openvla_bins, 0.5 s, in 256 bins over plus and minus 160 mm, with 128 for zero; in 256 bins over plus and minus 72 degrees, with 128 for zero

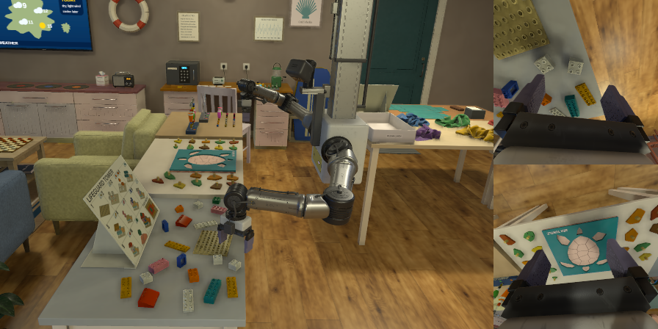R -4 -266 2207, -3 93 36, 1 36 -93, 94. L -38 267 1346, -2 93 36, 84 21 -50, 94. Base. Camera 832, 2 -93 -36

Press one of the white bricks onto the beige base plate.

128 128 128 128 128 128 255 127 162 141 128 128 128 131 128 128 128
